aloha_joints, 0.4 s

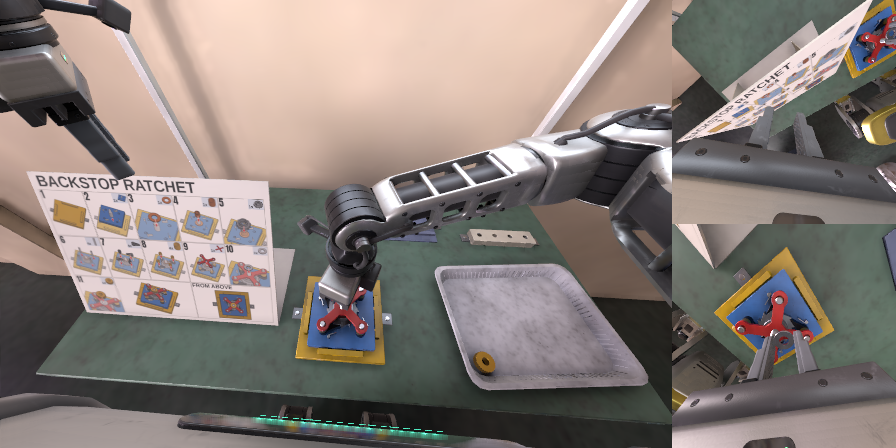R joints 87 15 -103 119 -100 80 37, 289 -4 100, 0 0 -100, 92 -39 0, 27. L joints 138 69 -114 117 114 -102 -1, 345 304 332, 0 0 -100, -73 -68 -1, 30. Torso joints 472. Base. Head 4 50. Camera 117 5 501, 64 4 -77, 7 -100 0
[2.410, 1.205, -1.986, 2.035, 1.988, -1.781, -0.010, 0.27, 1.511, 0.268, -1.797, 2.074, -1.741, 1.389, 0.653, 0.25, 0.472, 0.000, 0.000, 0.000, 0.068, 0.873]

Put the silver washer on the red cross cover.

[2.408, 1.208, -1.987, 2.038, 1.986, -1.778, -0.010, 0.27, 1.505, 0.234, -1.807, 2.085, -1.753, 1.381, 0.653, 0.00, 0.473, 0.000, 0.000, 0.000, 0.065, 0.872]
